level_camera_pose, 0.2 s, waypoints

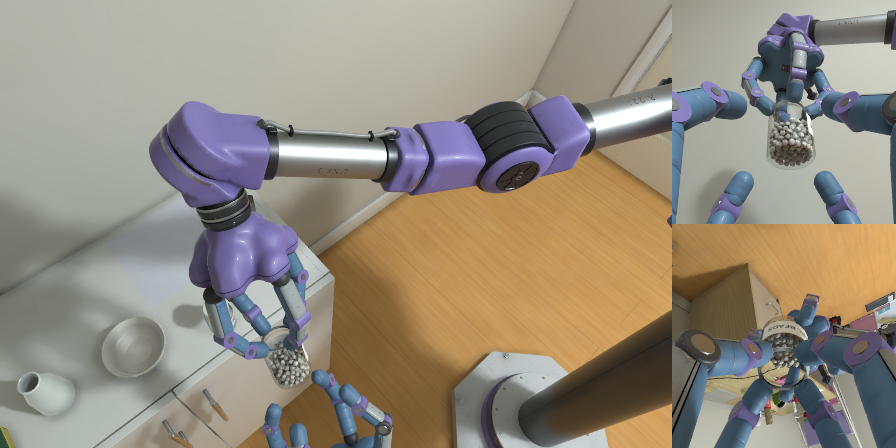R -64 627 226, 27 85 -45, 73 -48 -48, 35, tips 0 -27 178, 26 0 178, 0 27 179, -28 -1 179. L -14 696 143, -44 -64 63, 87 -47 13, 93, tips 0 56 179, 56 0 179, 0 -56 179, -56 0 179. Camera 960, 2 84 54, 100 -3 0
R484657306527585455573452452035t500500500i500500500m500500500r500500500 L496674286456436563587453513093t500500500i500500500m500500500r500500500

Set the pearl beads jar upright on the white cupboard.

R483662311524588458580458457021t500509495i486500493m500483492r515501493 L503674279456436563587453513097t500504500i504500500m500496500r496500500
